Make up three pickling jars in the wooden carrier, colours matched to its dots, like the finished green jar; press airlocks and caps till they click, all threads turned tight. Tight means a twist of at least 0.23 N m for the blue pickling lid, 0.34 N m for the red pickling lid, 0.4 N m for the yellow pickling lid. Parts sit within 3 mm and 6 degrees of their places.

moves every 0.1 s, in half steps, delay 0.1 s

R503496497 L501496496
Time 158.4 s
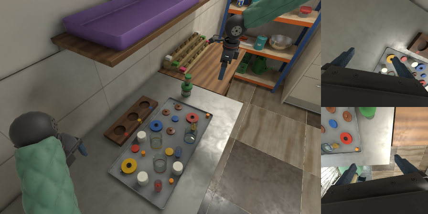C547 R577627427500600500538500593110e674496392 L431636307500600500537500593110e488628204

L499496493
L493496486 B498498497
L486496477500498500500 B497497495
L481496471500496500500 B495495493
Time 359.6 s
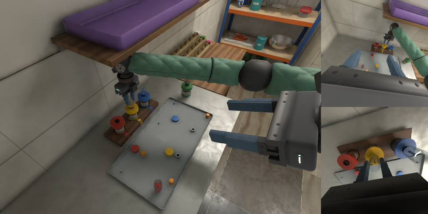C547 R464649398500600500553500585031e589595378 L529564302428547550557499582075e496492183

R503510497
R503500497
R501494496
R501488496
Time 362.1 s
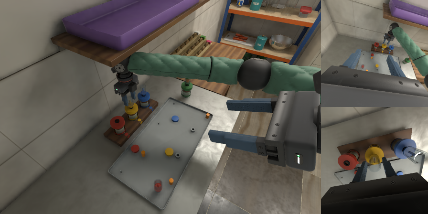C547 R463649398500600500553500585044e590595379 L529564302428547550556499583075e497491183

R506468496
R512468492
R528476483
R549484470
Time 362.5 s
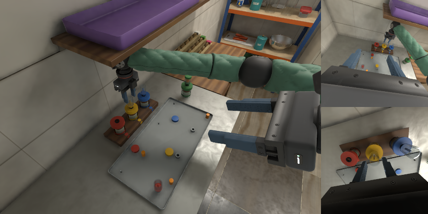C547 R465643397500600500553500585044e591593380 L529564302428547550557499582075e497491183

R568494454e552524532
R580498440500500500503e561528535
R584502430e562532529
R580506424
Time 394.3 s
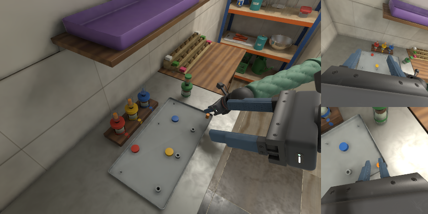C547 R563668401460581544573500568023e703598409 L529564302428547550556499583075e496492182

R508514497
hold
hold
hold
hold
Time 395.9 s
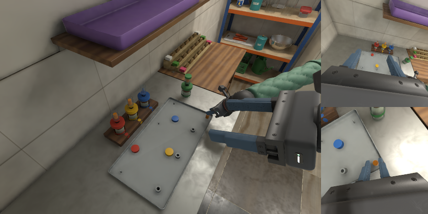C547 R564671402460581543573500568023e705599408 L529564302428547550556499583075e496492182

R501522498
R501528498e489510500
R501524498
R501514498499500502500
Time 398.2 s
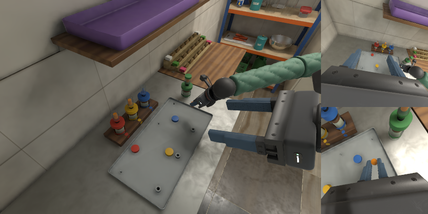C547 R540659407457581540569501573017e686601411 L529564302428547550556499583075e496492182

R409448517500492500500
R406448518500492500500
R406452518500492500500
R406452518502492501500
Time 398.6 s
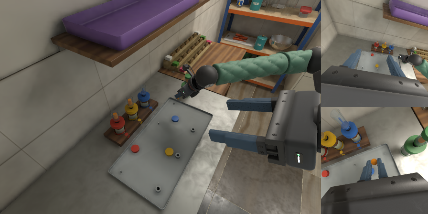C547 R520649411455581537564500577017e669600411 L529564302427547550556499583075e497492182

R406456518502490501500e406496488
R406456518502490501500e405492485
R404458520500492500500e400490481
R405464518499492502500e401492478
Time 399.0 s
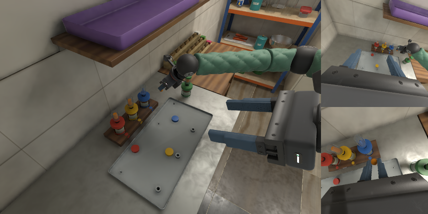C547 R499640416453581534559500581017e651599409 L529564302428547550556499583075e497491182

R414472515501492503500e408494476
R432484514502494501500
R458498507
R482506501
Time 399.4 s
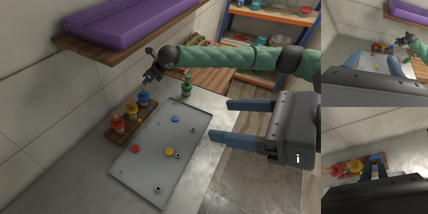C547 R480635420451581531554500584017e634596405 L529564302428547550556499583075e497491183

hold
R501500496
hold
hold
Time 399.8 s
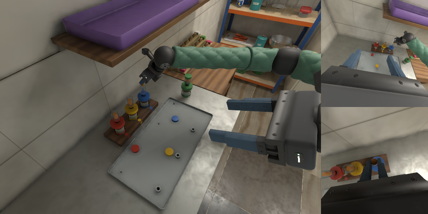C547 R478636420451581531554500584017e632597404 L529564302427547550556499583075e497491183

hold
hold
hold
hold
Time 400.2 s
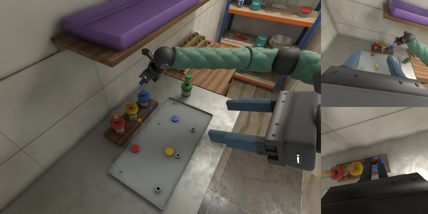C547 R478637420451581532554500584017e632597404 L529564302428547550556499583075e497491182

hold
hold
hold
R503496499
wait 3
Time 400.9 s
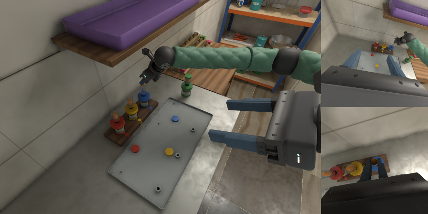C547 R478636421451581532554500584017e632597404 L529564302428547550556499583075e497491183

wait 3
R499502497
R497508497
R497516497
R501516498500500500509
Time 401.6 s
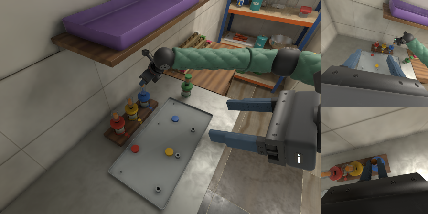C547 R477638420451581532554500584017e632598404 L529564302428547550556499583075e497491183

R503510497
R501500496
hold
hold
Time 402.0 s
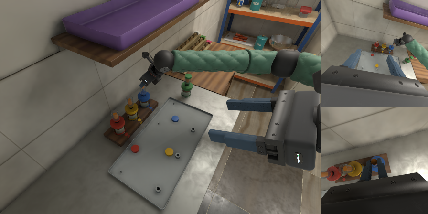C547 R477641421451581531554500584017e632599403 L529564302428547550556499583075e497491183

hold
hold
hold
hold
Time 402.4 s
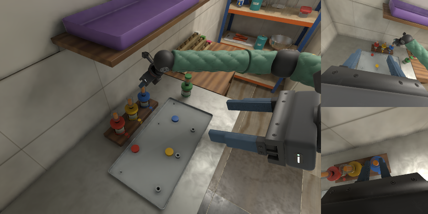C547 R477641420451581531554500584026e632599403 L529564302428547550556499583075e497491183

hold
hold
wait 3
R501488496
R506482496500500500503
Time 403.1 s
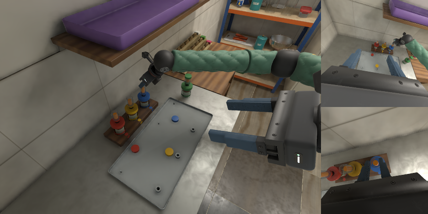C547 R477641420451581531554500584026e632599403 L529564302428547550556499583075e497491183

R520488489499500497500
R537504478496500494509
R556522467495498491500e526508506
R572538460494498489506e536510508
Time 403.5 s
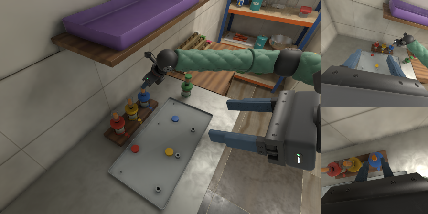C547 R483640418453583530554500584035e635599404 L529564302428547550557499582075e497491183

R578548456492500488500e538516507
R579554454490500487506
R578558456493500486500
R578562456493500486506
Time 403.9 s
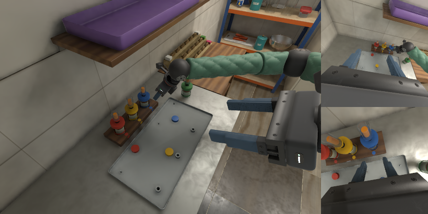C547 R500651409460588525554501584047e646601407 L529564302428547550557499583075e497491182

R574564456492500488500
R571566457492498488503e533520498
R561562466494498489500e525518497
R548558472495500491500e515520495
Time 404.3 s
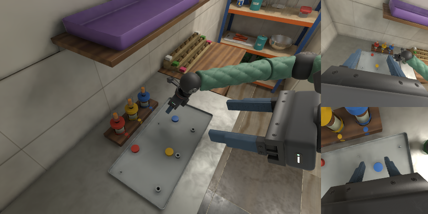C547 R515666401468593520553500585056e657605408 L529564302428547550556499583075e497491182

R529546481
R512528492
R503510497
R501502496
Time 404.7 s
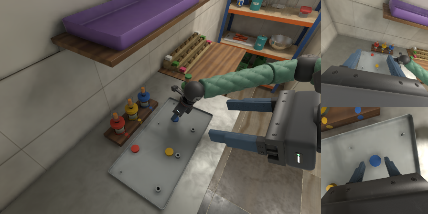C547 R520675398471594518553500585056e661608407 L529564302428547550556499583075e497492182

hold
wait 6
R499496497
hold
hold
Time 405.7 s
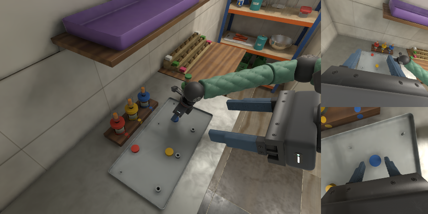C547 R520675398471594518553500585056e661608407 L529564302428547550556499583075e497491182

hold
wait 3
R501508498
R502522501
R503528499499500497500
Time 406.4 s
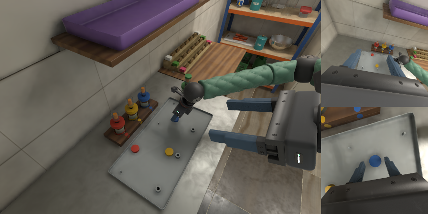C547 R520677398471594518553500585056e661609407 L529564302428547550556499583075e497491182

R501524498
R499514497
hold
hold
